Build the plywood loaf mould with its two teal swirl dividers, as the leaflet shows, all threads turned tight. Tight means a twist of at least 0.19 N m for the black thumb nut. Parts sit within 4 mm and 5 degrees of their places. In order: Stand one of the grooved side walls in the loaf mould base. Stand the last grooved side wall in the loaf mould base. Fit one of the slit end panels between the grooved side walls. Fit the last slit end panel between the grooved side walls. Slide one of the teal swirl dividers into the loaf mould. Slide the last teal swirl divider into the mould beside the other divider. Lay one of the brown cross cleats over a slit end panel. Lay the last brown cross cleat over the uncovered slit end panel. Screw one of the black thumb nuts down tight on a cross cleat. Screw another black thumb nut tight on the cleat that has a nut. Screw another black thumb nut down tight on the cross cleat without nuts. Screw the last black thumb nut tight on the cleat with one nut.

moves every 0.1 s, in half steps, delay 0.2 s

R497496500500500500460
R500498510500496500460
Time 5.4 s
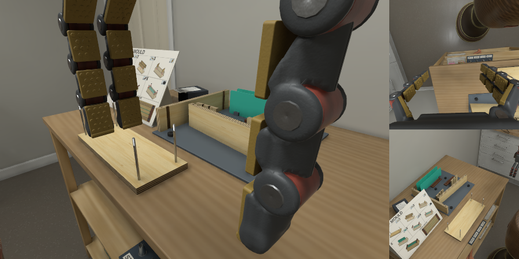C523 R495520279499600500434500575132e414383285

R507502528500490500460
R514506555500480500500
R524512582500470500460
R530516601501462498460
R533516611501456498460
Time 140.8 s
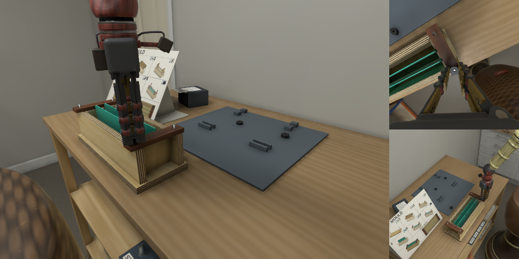C523 R468546353500600500521500402024e447390297

R498496499502622501500
R498496499502624501500
R498496499502624501500
R498496499502624501500
R498496499502624501500
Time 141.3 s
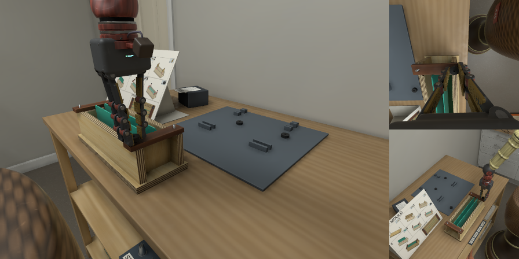C523 R468546353501600499421500438024e447390298

R498496499502624501500
R498496499503624500500
R498496499503624500500
R498496499502624501500
R500496500502624501500
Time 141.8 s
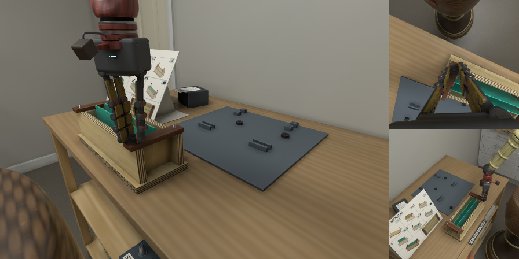C523 R468547353500600499411501545024e447390298

R500496500502624501500
R500496500503624500500
R500496500503624500500
R500496500503622500500
R500496500503622500500
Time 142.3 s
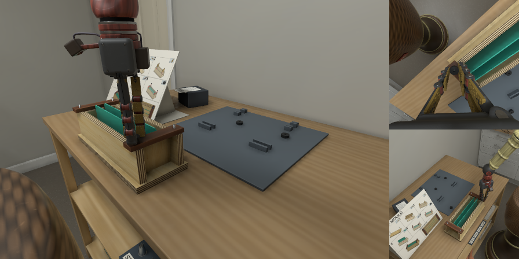C523 R468547353500600499502501600024e447390298

R500496500503624500500
R500496500503624500500
R500496500503624500500
R501496498503616500500
R501496498503574500500
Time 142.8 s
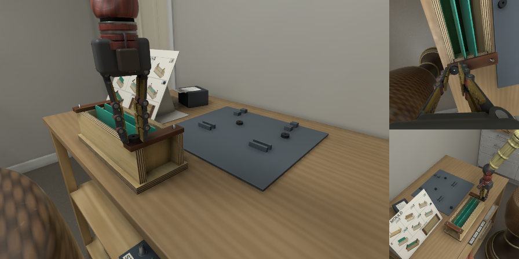C523 R467547353500600499591500542024e447390298

R501496498500528500500
R501496498500506500500
hold
hold
R500496497501498498510
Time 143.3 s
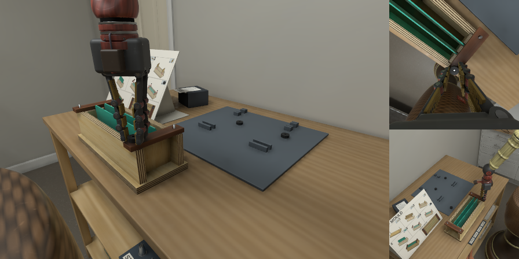C523 R467547353500600500599500487024e447390298

hold
hold
hold
hold
R500498497
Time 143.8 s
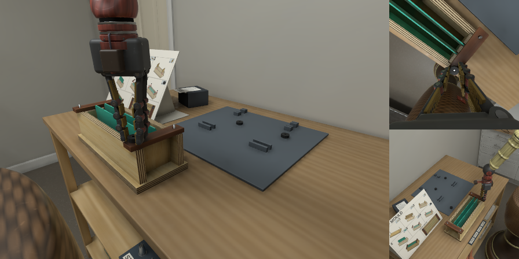C523 R467547353500600500599500488024e447390298

R500498497500492500500
R500498497500450500500
R500496497500406500500
R500496497500382500500
R500496497500376500500
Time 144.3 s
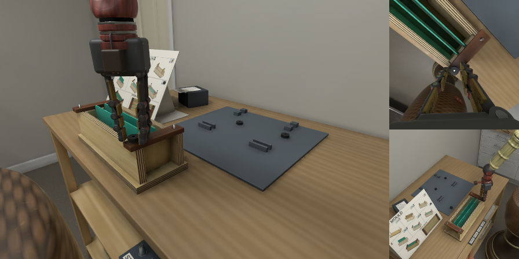C523 R468547354500600500600500502034e447390298

R501498496500376500500
R501498496500378500500
R500498497500378500500
R500496497500376500500
R500496497500376500500
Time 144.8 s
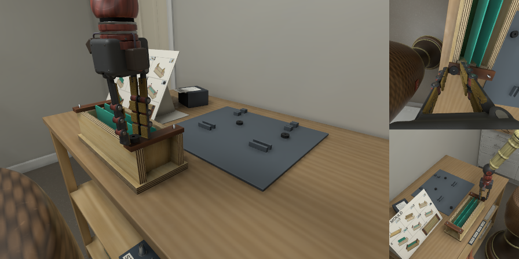C523 R468547353500600500544500590034e447390298

R500496497501376498500
R500498497501376498500
R500498497500376500500
R500496497498378499500
R501496498500378497500
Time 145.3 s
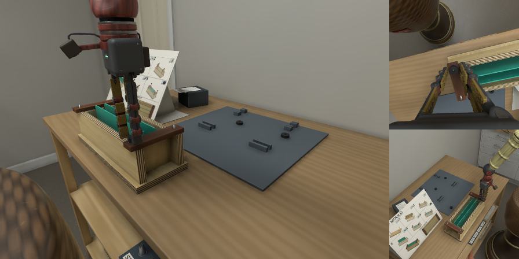C523 R467547354500600500437500578034e447390297

R500498497500376500500
R501498496500376500500
R501496496500376500500
R500496497501376498500
R500496497501378498500
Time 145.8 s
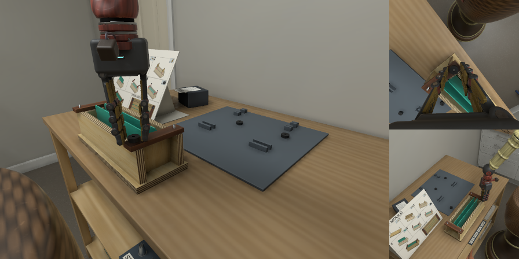C523 R468547354500600500403500477034e447390298

R500498497500378500500
R500498497500376500500
R500498497500376500500
R500496497501376498500
R500496497501376498500
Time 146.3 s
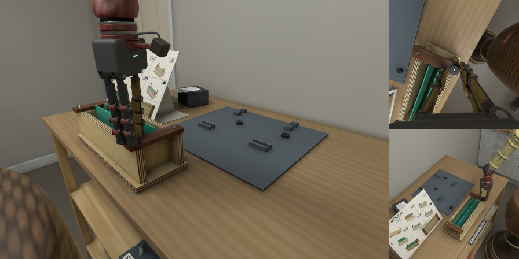C523 R468547354500600500479500402034e447390298

R500496497501376498500
R500498497500386500500
R500498497500428500500
R500496497500472500500
hold
